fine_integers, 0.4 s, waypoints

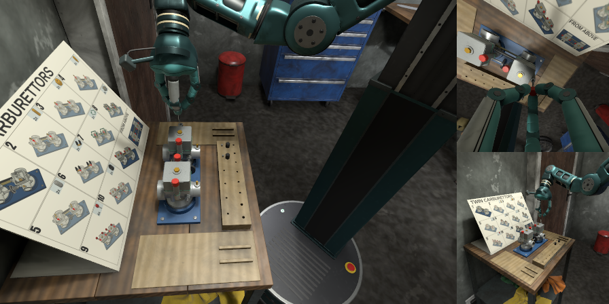R 394 -363 178, 0 0 -100, -66 -75 -1, 9, tips 0 -13 152, 11 7 152, -11 6 152. Base. Camera 657 40 520, -52 -46 -72, -72 69 8
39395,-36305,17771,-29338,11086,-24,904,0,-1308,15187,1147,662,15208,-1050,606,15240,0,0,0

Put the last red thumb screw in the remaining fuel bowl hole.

39332,-36297,16326,-29260,11060,-170,0,0,-802,14954,375,258,14804,-268,145,14819,7,0,3
